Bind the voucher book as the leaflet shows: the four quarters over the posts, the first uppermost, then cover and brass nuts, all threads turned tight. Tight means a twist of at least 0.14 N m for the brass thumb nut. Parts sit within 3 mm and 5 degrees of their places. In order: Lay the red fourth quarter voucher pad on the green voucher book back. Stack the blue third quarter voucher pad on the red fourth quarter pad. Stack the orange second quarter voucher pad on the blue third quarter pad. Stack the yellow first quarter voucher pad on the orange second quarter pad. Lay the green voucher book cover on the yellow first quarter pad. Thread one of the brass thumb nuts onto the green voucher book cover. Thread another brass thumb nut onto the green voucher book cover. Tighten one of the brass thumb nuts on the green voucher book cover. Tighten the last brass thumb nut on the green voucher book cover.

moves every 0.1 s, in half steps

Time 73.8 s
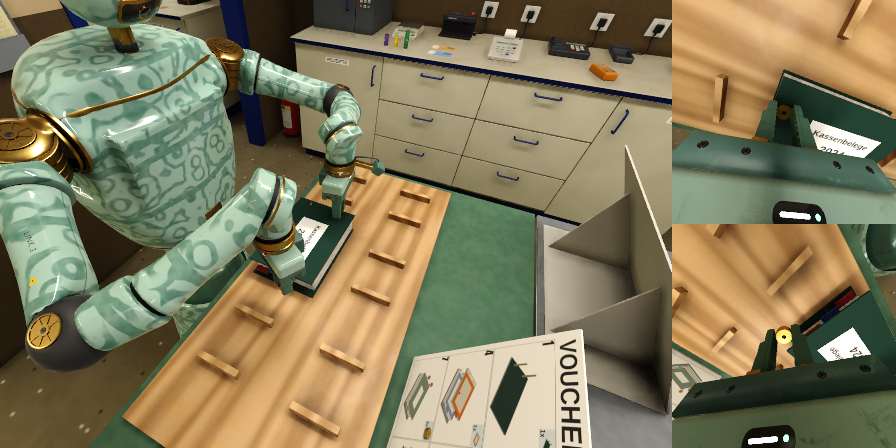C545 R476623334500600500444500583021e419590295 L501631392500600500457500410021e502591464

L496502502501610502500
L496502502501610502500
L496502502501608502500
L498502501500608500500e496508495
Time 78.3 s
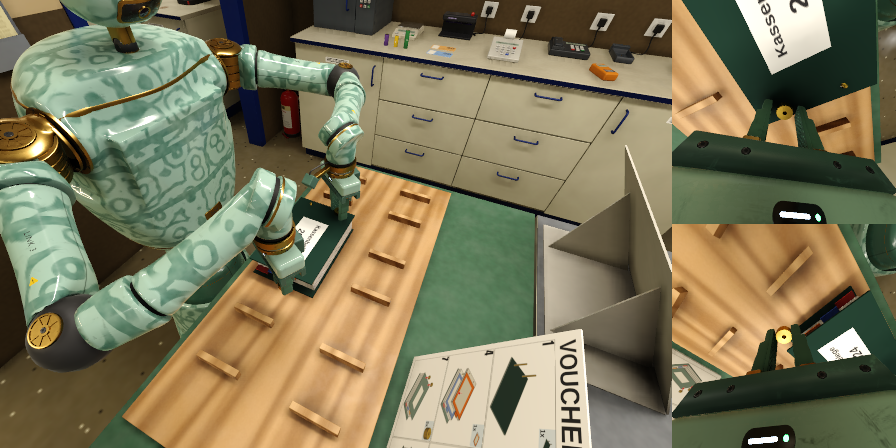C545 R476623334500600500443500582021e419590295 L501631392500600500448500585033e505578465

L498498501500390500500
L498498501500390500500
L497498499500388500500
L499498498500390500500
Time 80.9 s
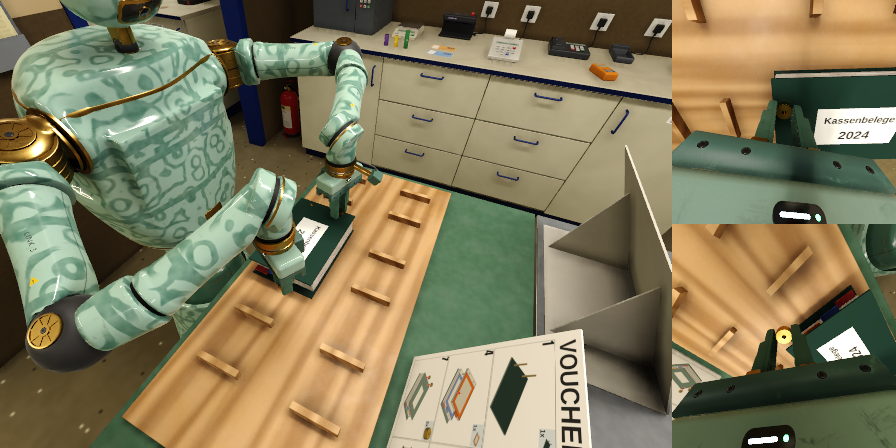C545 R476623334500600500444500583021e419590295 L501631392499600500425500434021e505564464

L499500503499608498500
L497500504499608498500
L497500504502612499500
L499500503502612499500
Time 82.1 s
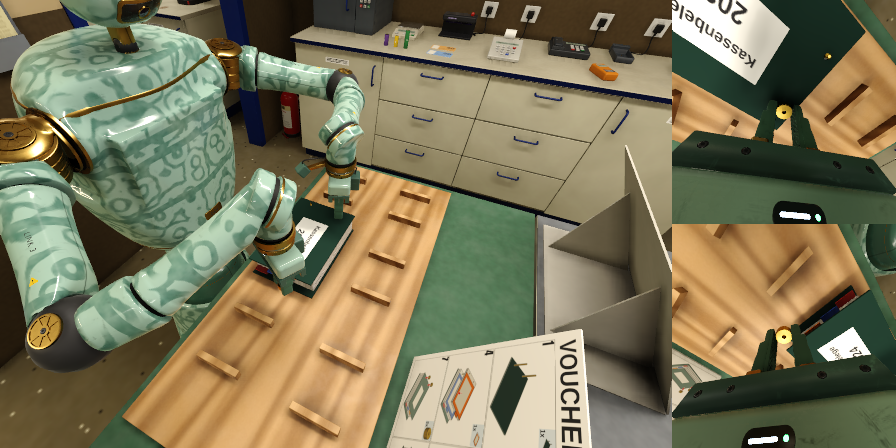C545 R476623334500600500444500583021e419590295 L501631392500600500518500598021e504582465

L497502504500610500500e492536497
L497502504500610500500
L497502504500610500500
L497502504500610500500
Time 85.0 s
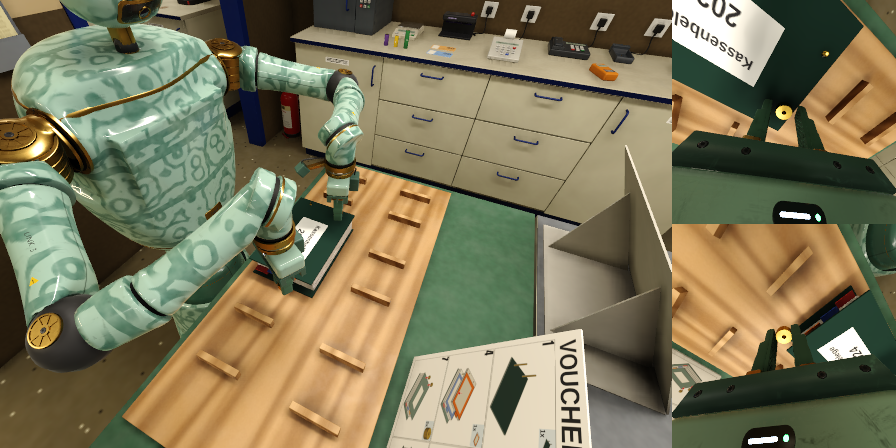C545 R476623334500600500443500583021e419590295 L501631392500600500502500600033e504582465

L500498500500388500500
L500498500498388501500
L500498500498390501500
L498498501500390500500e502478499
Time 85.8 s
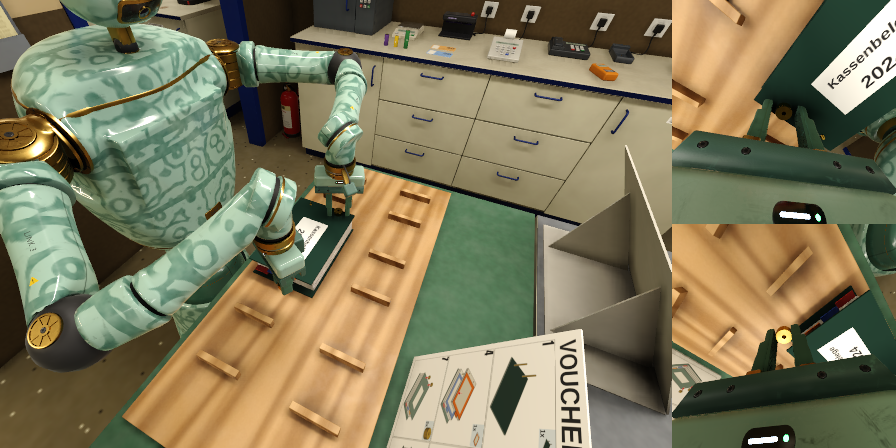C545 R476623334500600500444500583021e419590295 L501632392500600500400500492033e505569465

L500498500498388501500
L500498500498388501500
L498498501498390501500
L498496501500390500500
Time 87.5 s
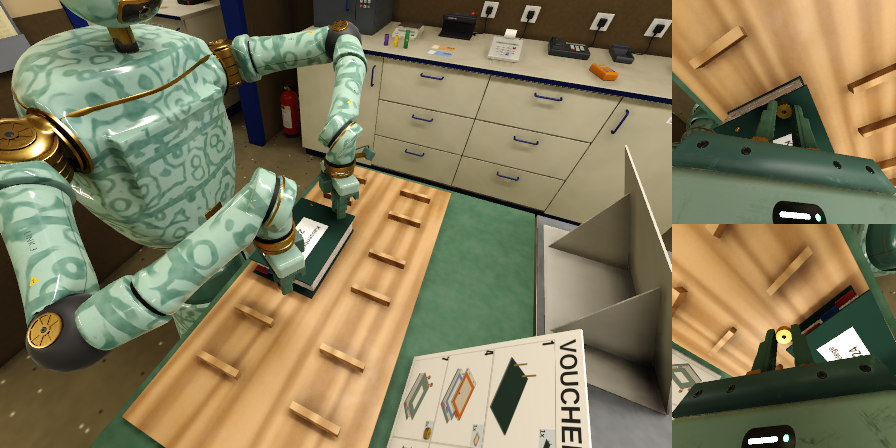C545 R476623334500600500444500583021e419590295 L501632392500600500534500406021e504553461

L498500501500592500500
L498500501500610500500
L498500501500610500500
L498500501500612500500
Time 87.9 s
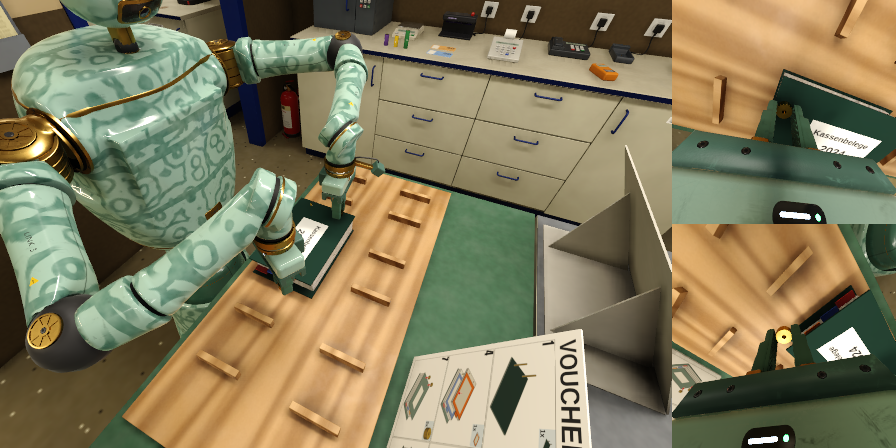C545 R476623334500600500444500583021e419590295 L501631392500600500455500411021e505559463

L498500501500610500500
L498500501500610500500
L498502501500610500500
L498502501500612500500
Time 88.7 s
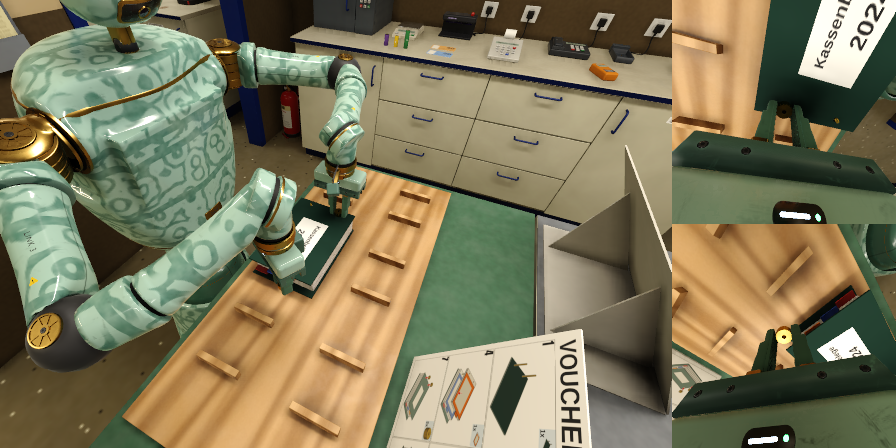C545 R476623334500600500444500583021e419590295 L501631392500600500415500553021e505573465

L496502502500610500500
L496502502500610500500
L497502504500612500500
L497502504500610500500
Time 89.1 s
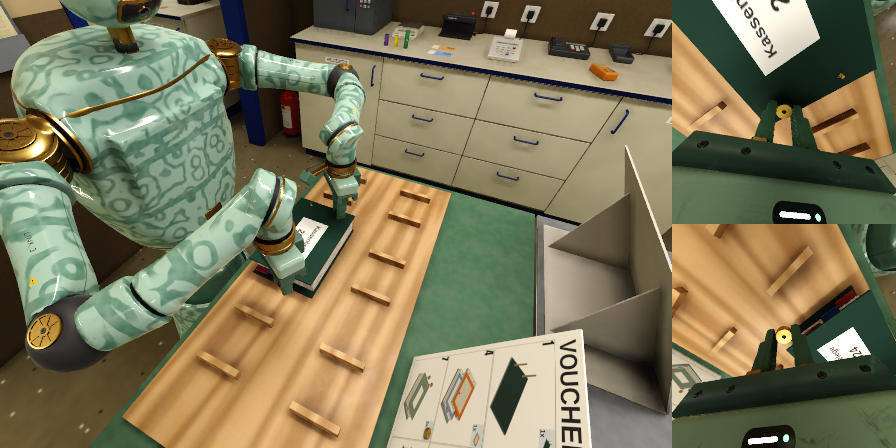C545 R476623334500600500444500583021e419590295 L501631392500600500483500598021e505578465

L497502504500612500500
L497502504500610500500e493538499
L497502504500612500500
L497504504500610500500
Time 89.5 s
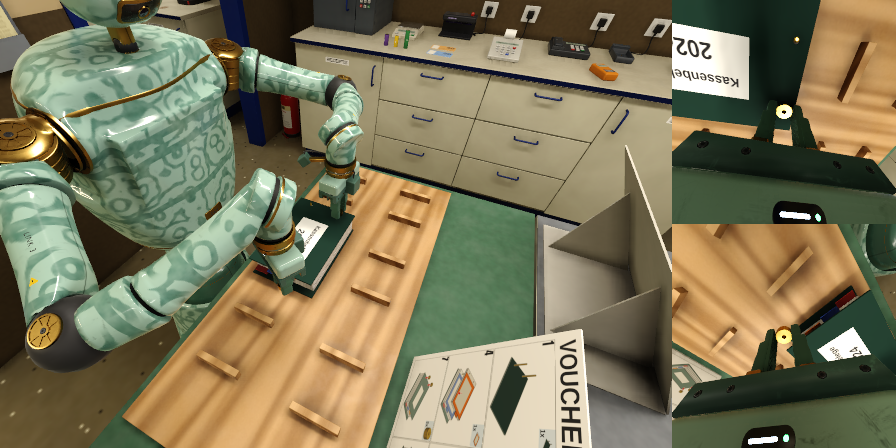C545 R476623334500600500444500583021e419590295 L501631391500600500561500579021e503585465

L497504504500610500500
L497504504503610501500
L497504504503610501500
L497504504501612502500e488538493
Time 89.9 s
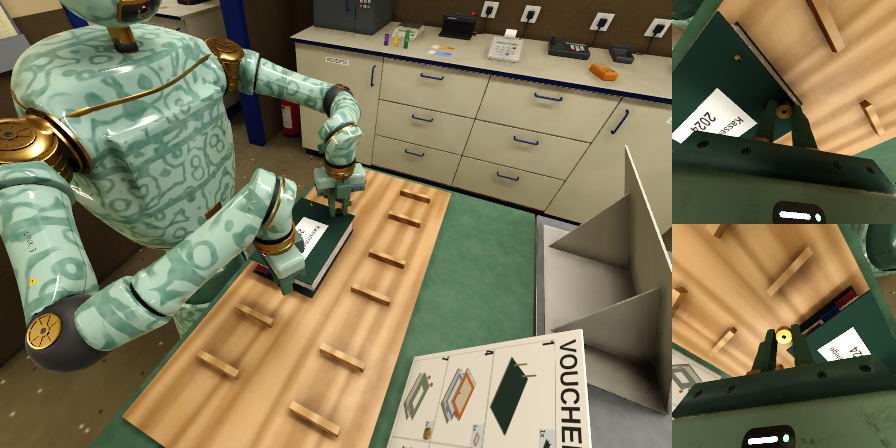C545 R476623334500600500444500583021e419590295 L501631391500600500600500509021e502591463

L497504504500610500500
L497504504500612500500
L497504504501604502512
L497504504501566502500
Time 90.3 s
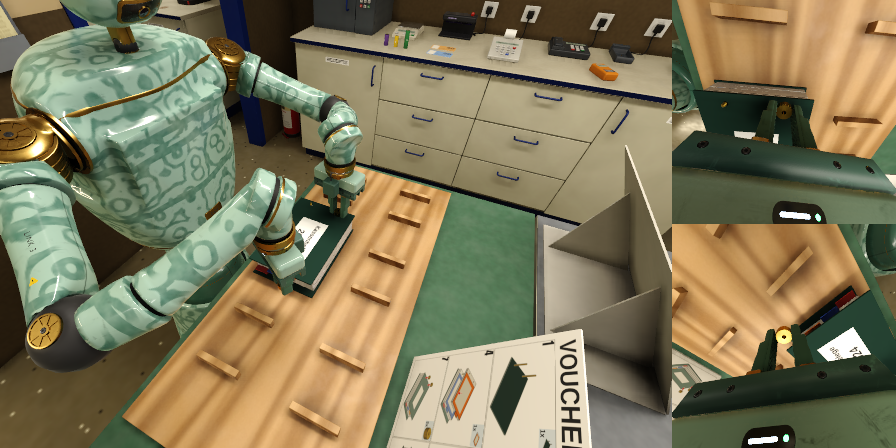C545 R476623334500600500444500583021e419590295 L501631392500600499578499437021e499598462

L497504504503526501500
hold
L497504504501502502500
hold
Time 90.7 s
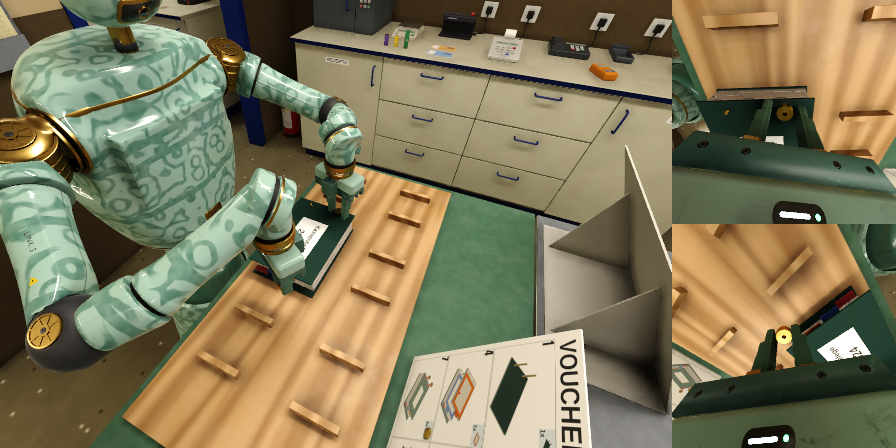C545 R476623334500600500443500582021e419590295 L501632392500600500573500432033e499599462

hold
hold
hold
hold
L499498498499452498500e503494501
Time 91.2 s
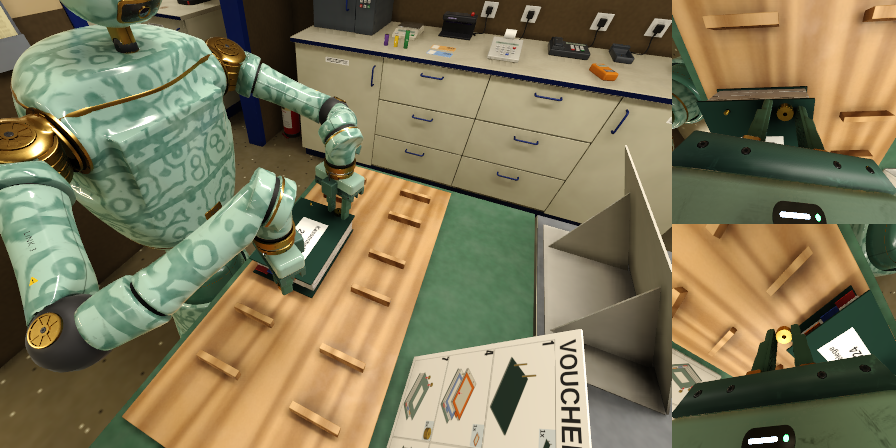C545 R476623334500600500444500583021e419590295 L501632392500600500574500432033e499599462

L499498498499406498500
L500498500500390500500
L501498502500388500500
L498498501500390500500e510472506
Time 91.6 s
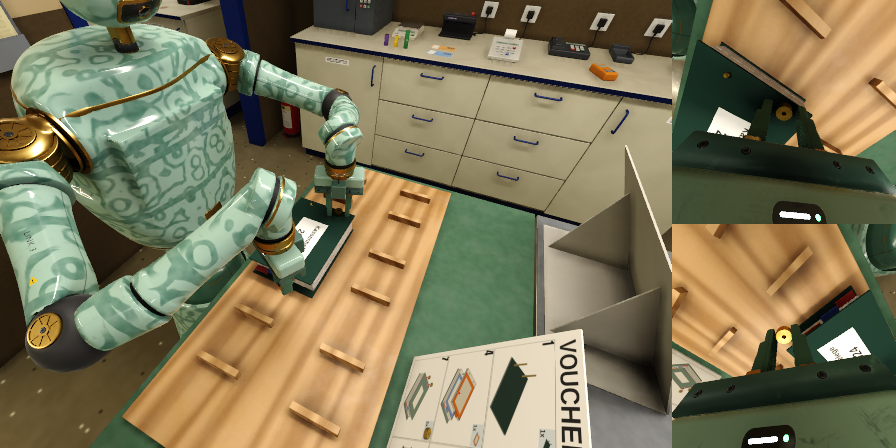C545 R476623334500600500444500583021e419590295 L501632392500600500600500501033e501593463

L498498501499388498500
L500498500499390498500
L500498500500388500500
L500498500500388500500
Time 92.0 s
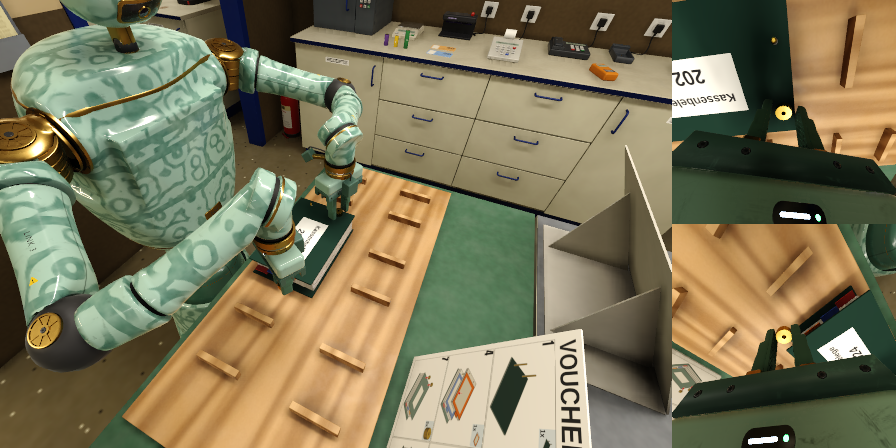C545 R476623334500600500444500583021e419590295 L501632392500600500566500575033e503586464

L500498500500388500500
L498498501500390500500e504476505
L498498501500388500500
L500498500500388500500
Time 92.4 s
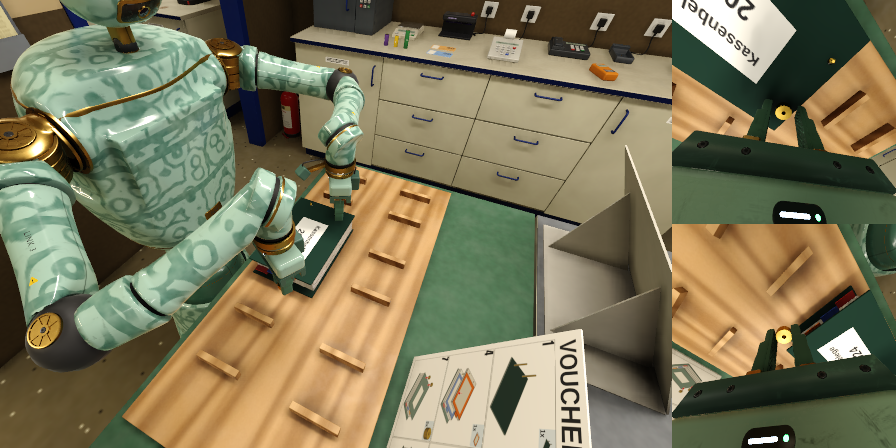C545 R476623334500600500444500583021e419590295 L501632392500600501489499599033e504580465

L500498500499388498500
L500498500500388500500
L497498499498388501500
L497498499500390500500
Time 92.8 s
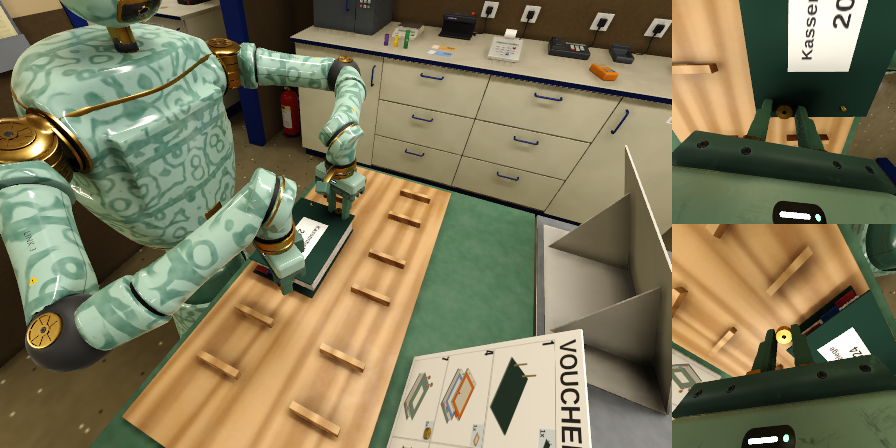C545 R476623334500600500444500583021e419590295 L501632392500600500418500558033e505573465

L498498501500390500500
L500498500500388500500
L500498500498390501500
L499498498498390501500
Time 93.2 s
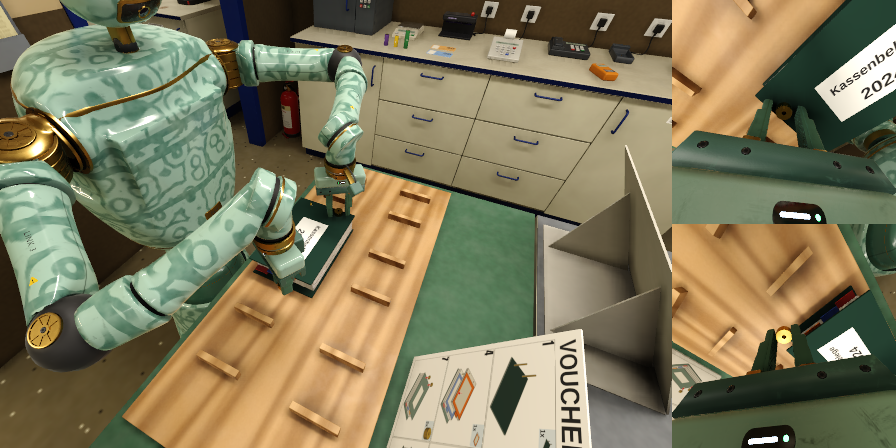C545 R476623334500600500444500583021e419590295 L501632392500600500402500479033e505567465

L500498500500388500500
L498498501500388500500e499480498
L497498499498388501500
L498498501498388501500
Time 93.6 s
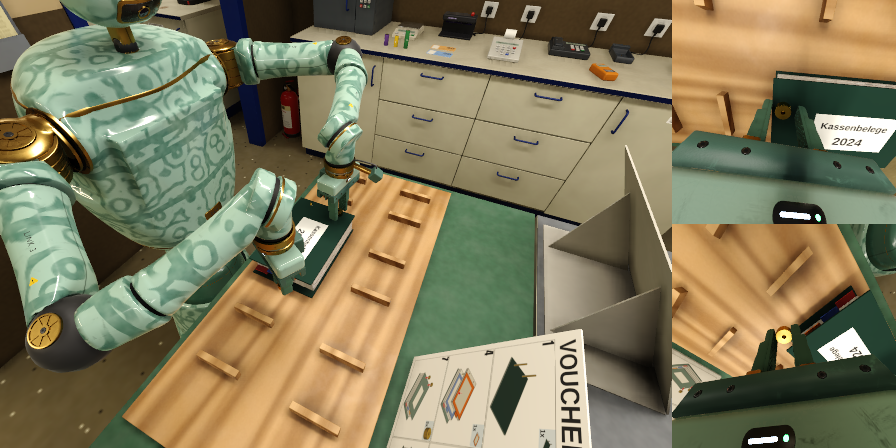C545 R476623334500600500444500583021e419590295 L501632392500600500451500413033e505561464

L500498500499390503500
L499498498499390503500
L499498498500396500482
L498498501500434500500
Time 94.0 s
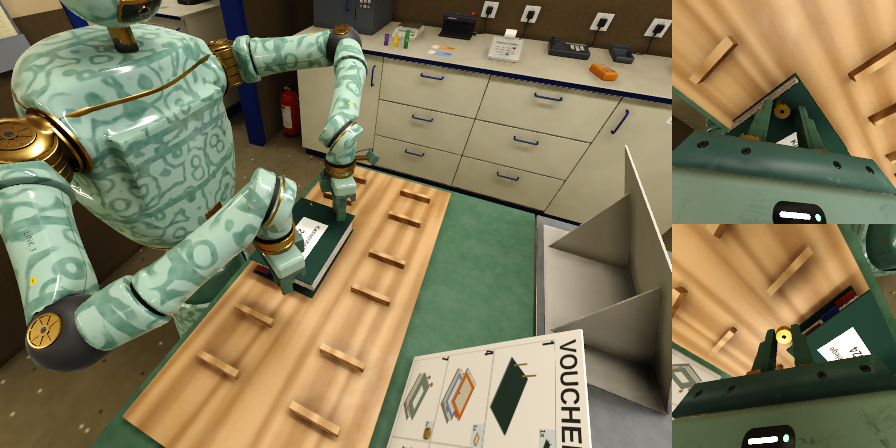C545 R476623334500600500444500583021e419590295 L501632392500600500530500405028e504555462

L498500501500474500500
hold
hold
L498500501500502500494
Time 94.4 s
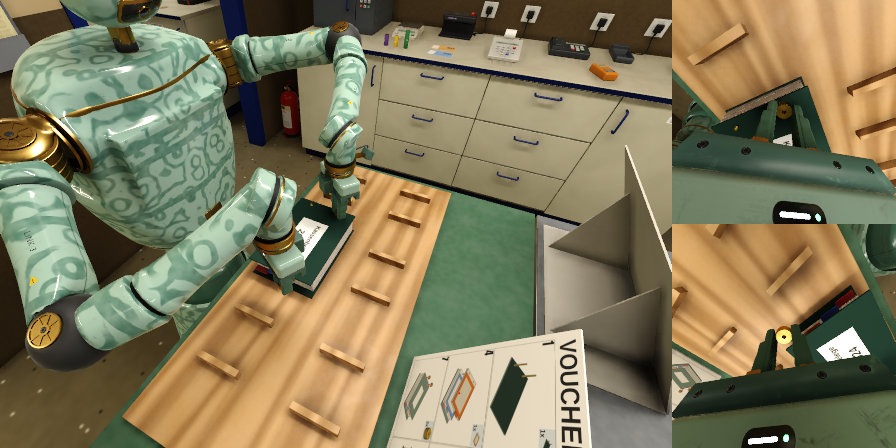C545 R476623334500600500444500583021e419590295 L501632392500600500541500409021e504554462

hold
hold
L498500501500546500500
L498500501500592500500
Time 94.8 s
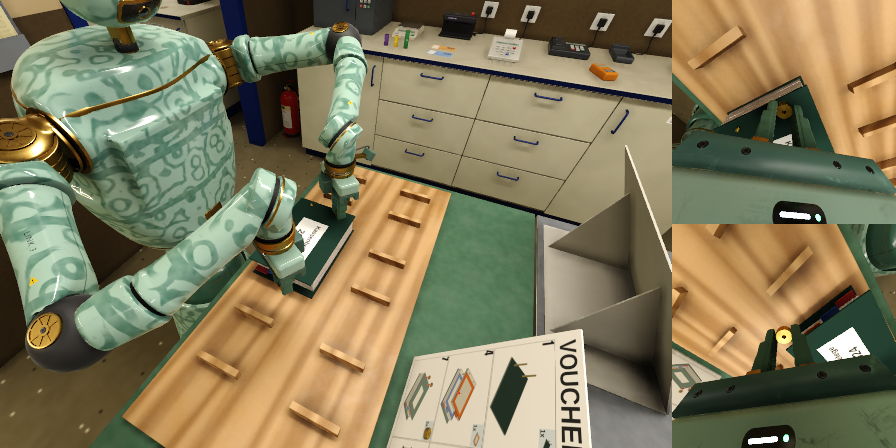C545 R476623334500600500444500583021e419590295 L501632392500600500528500404021e504555462

L498500501500610500500
L498500501500612500500
L498500501500612500500
L498500501500610500500
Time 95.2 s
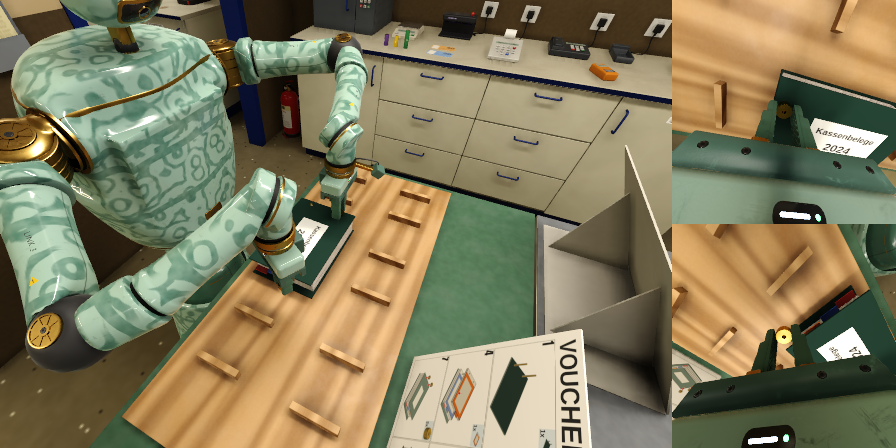C545 R476623334500600500444500583021e419590295 L501632392500600500448500415021e505561464

L498500501500610500500
L498500501499612498500
L498500501499612498500
L498500501500610500500
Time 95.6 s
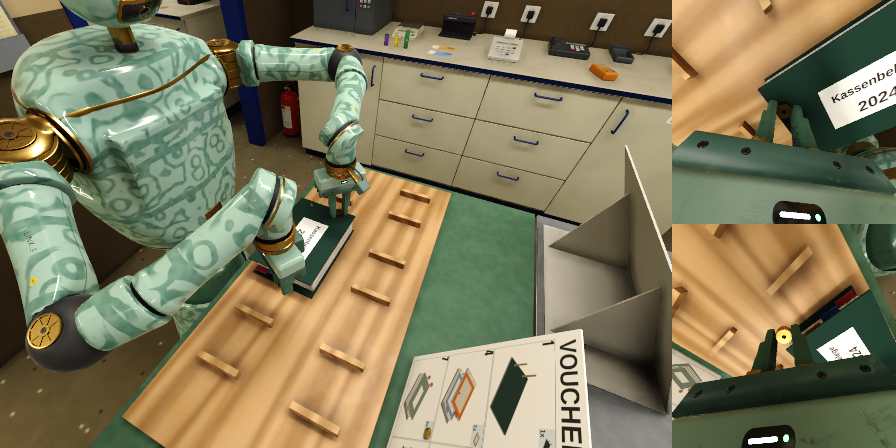C545 R476623334500600500444500583021e419590295 L501632392500600500402500481021e505568465

L496502502502608499500
L496502502502610499500
L496502502500612500500
L496502502500610500500
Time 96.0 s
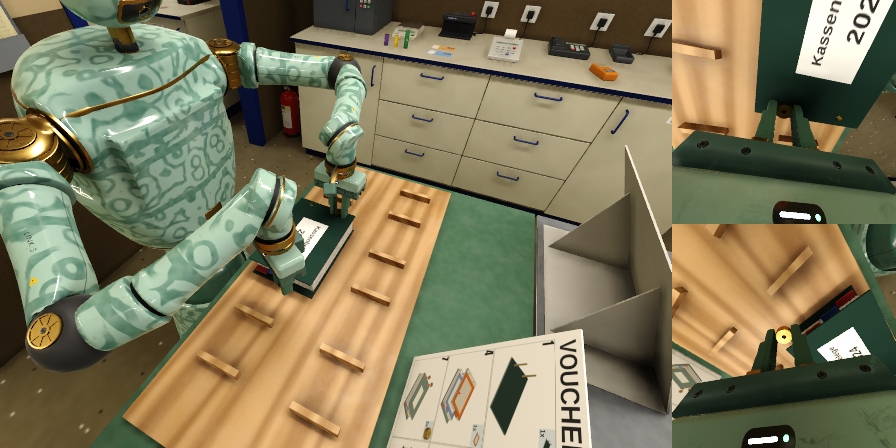C545 R476623334500600500444500583021e419590295 L501632392500600500419500559021e505573465

L496502502500610500500
L497502504500612500500
L497502504502612499500
L497502504502610499500e495536498
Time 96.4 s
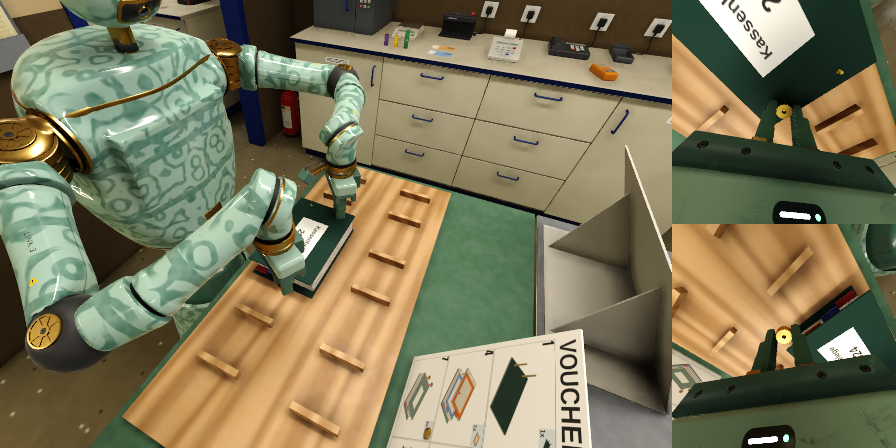C545 R476623334500600500444500583021e419590295 L501631392500600500489500599021e505579465

L497502504501612502500
L497502504501612502500
L497502504500612500500
L497502504500610500500
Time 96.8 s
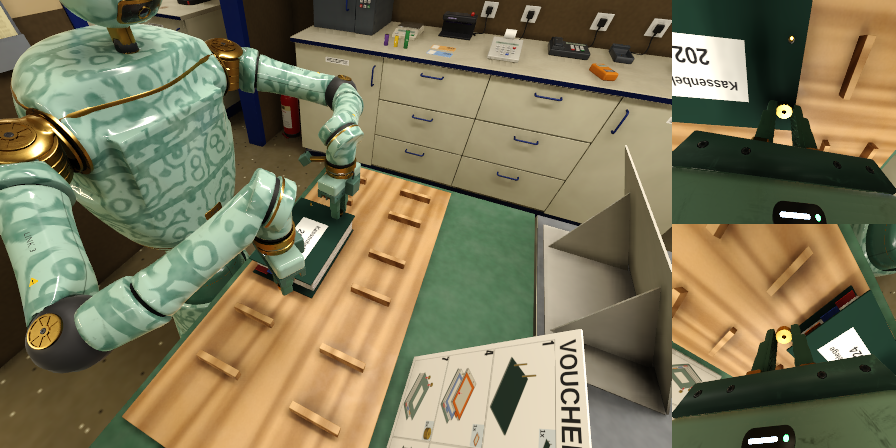C545 R476623334500600500444500583021e419590295 L501631391500600500566500575021e503586465

L497502504502610499500
L497504504502612499500e488536493
L497504504503612501500
L497504504501610502500
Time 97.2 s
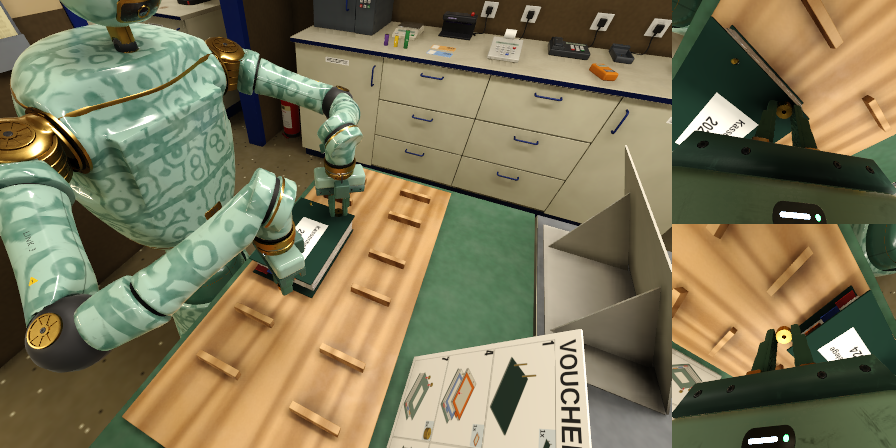C545 R476623334500600500444500583021e419590295 L501631391501600500600499502021e501593463

L497504504501612502500
L497504504501604502512e487536491
L497504504501568502500
L499502503500526500500
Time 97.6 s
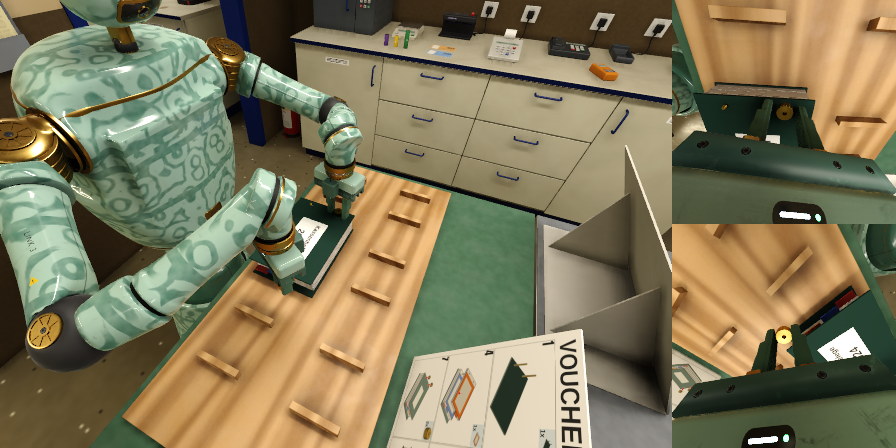C545 R476623334500600500443500582021e419590295 L501632392500600500578500437033e499599462

hold
hold
hold
hold
L500500500500456500500
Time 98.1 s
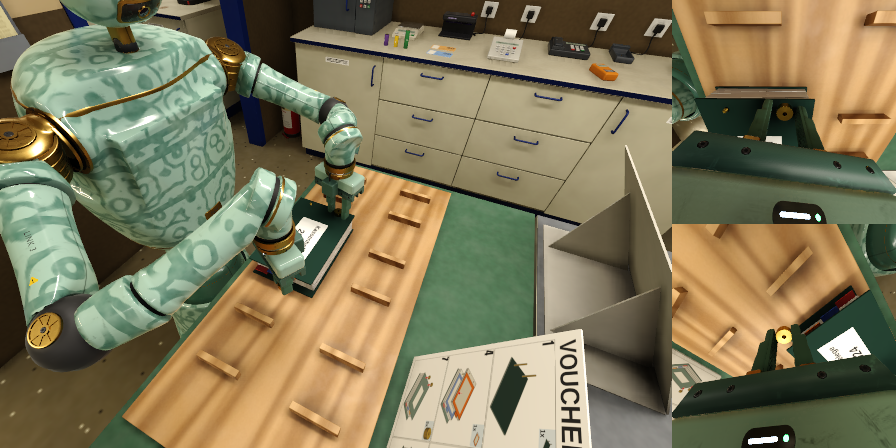C545 R476623334500600500444500583021e419590295 L501632392500600500576500435032e499599462

L500500500500410500500
L500500500500390500500
L500498500500388500500e511470508
L500498500500390500500
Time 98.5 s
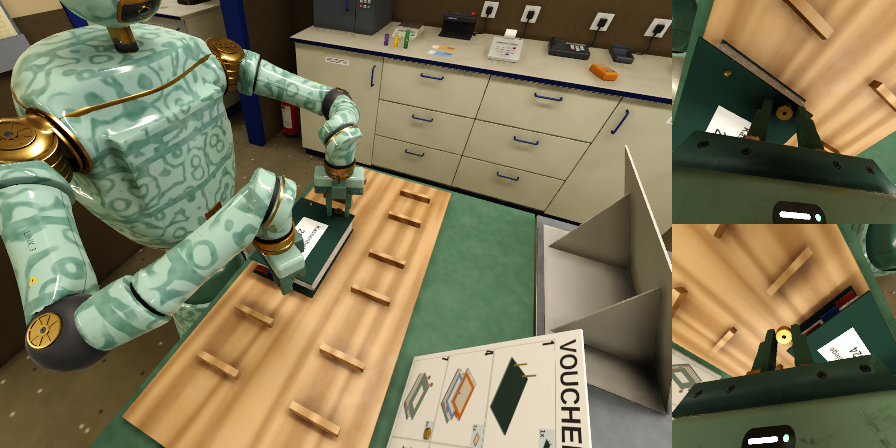C545 R476623334500600500444500583021e419590295 L501632392500600500600500503033e501593463

L498498501500392500500
L499498503499390498500
L500498500499392498500
L500498500500390500500e507474501
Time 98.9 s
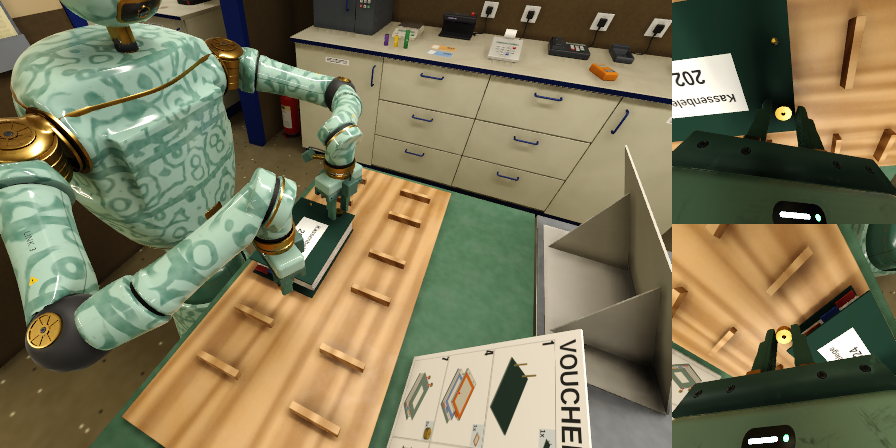C545 R476623334500600500444500583021e419590295 L501632392500600500566500575033e503586465

L500498500500390500500
L500498500500390500500
L500498500500392500500
L498498501500392500500
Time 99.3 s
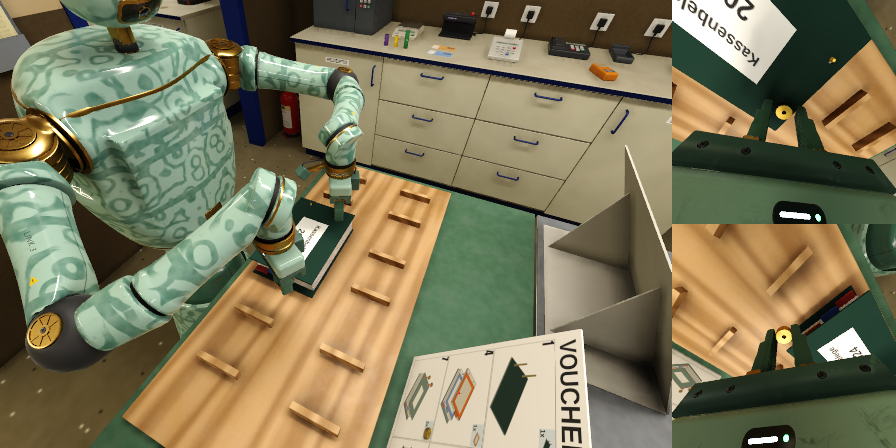C545 R476623334500600500443500583021e419590295 L501632392500600500490500600033e505580465

L498498501500392500500
L499498498500392500500
L499498498498392501500
L500498500498390501500e501480502
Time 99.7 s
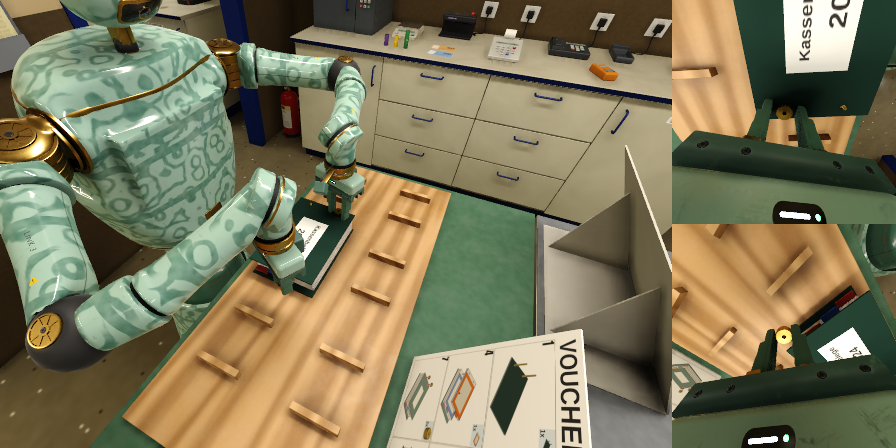C545 R476623334500600500444500583021e419590295 L501632392500600500421500561033e505573465

L498498501500392500500
L498498501500392500500
L499498498500392500500
L500498500500390500500
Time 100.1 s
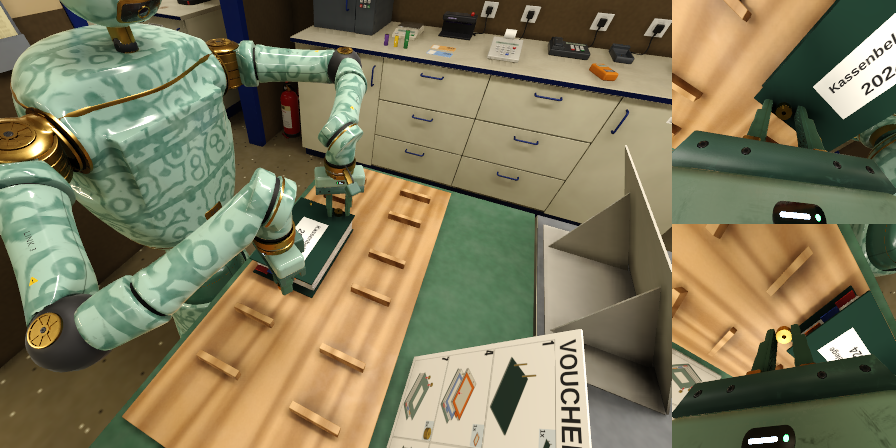C545 R476623334500600500444500583021e419590295 L501632392500600500401500485033e505568465

L498498501498390501500
L498498501498390501500
L500498500500392500500
L500498500501392502500
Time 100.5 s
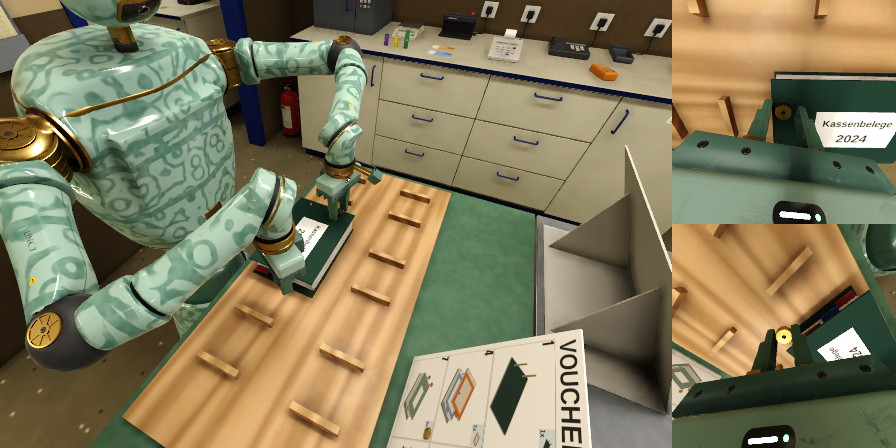C545 R476623334500600500444500583021e419590295 L501632392500600500444500417033e505561464

L499498498499392503500
L497498499498392501500
L498498501500398500467
L500498500500434500500
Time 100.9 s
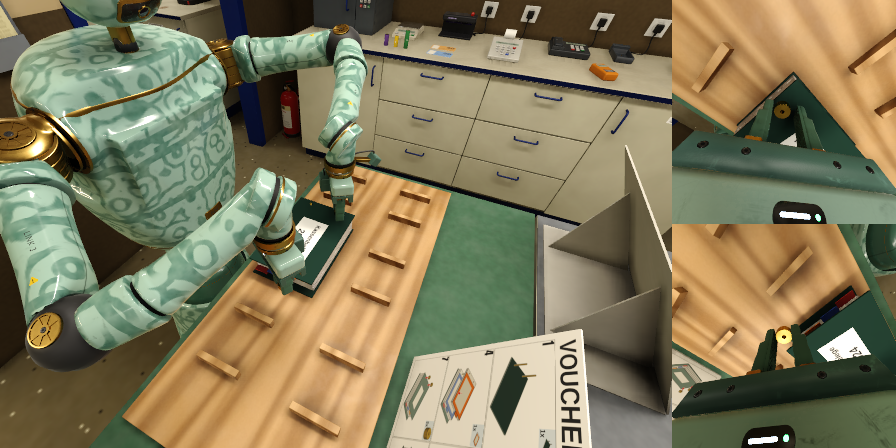C545 R476623334500600500444500583021e419590295 L501632392500600500520500402021e504555462

L500500500500474500500
L500500500500494500500
hold
hold
